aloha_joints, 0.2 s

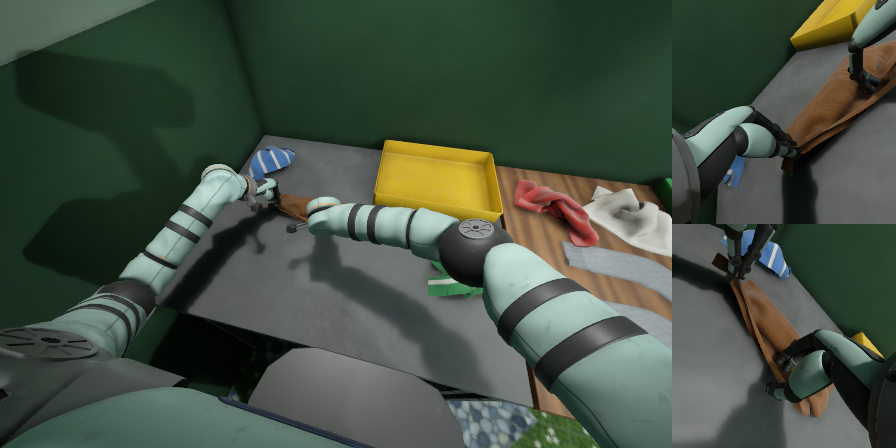R joints 81 -4 -93 52 58 -60 102, 506 178 797, -1 9 -100, 98 21 1, 25, tips 12 20 104, 19 59 106, 4 57 104. L joints 21 40 -7 92 65 -69 21, 536 325 829, 6 -11 -99, -97 21 -9, 0, tips 13 -35 106, 18 -44 106, 4 -41 105. Torso joints 265. Base. Head 14 49. Camera 118 21 1382, 56 16 -81, 25 -97 -2
[0.358, 0.694, -0.122, 1.612, 1.129, -1.207, 0.365, 0.00, 0.013, -0.035, 0.106, 0.018, -0.044, 0.106, 0.004, -0.041, 0.105, 1.420, -0.077, -1.630, 0.902, 1.011, -1.045, 1.784, 0.31, 0.012, 0.020, 0.104, 0.019, 0.059, 0.106, 0.004, 0.057, 0.104, 0.265, 0.000, 0.000, 0.000, 0.250, 0.848]

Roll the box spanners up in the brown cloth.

[0.360, 0.694, -0.122, 1.610, 1.130, -1.208, 0.365, 0.00, 0.018, -0.075, 0.084, 0.015, -0.018, 0.092, 0.004, -0.029, 0.098, 1.412, -0.086, -1.631, 0.878, 1.014, -1.030, 1.767, 0.32, 0.012, 0.020, 0.105, 0.018, 0.059, 0.105, 0.003, 0.058, 0.106, 0.264, 0.000, 0.000, 0.000, 0.248, 0.848]
